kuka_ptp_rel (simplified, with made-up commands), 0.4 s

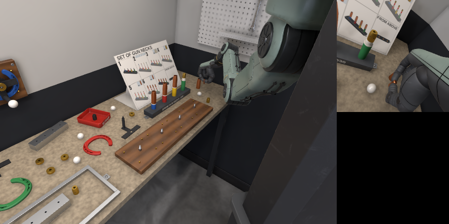R joints 14 42 63 23 -76 -38, 806 -82 82, 0 0 -100, 91 42 0, 0, tips 22 43 127, 25 67 130, 8 52 79, -14 49 71. Torso joints 680. Base. Camera -289 299 644, 81 -13 -57, -12 -99 5

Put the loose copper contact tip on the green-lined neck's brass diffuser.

PTP_REL {A1 -4.09, A2 4.80, A3 0.56, A4 3.76, A5 -8.04, A6 -4.97}
SET_middle({middle_x 0.0, middle_y 1.1, middle_z -2.1})
SET_ring({ring_x 0.0, ring_y 0.8, ring_z -2.8})
